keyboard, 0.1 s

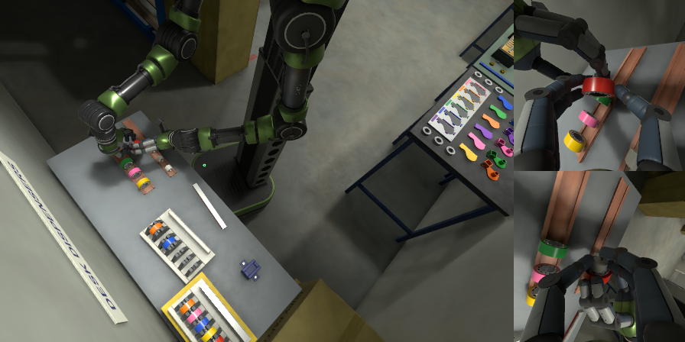R -314 954 547, 17 85 49, 20 -52 83, 13, tips 0 -16 146, 12 9 145, -12 17 147. L -286 964 545, -94 31 -12, 11 64 76, 41, tips 0 29 145, 12 -29 146, -12 -29 146. Base. Camera 1916, 15 89 44, 99 -17 0

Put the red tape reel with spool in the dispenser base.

R> r1 thumb 0 -3 1 middle 0 4 1 L> r1 x15 thumb 0 -1 0 index 0 1 -1 middle 0 1 0
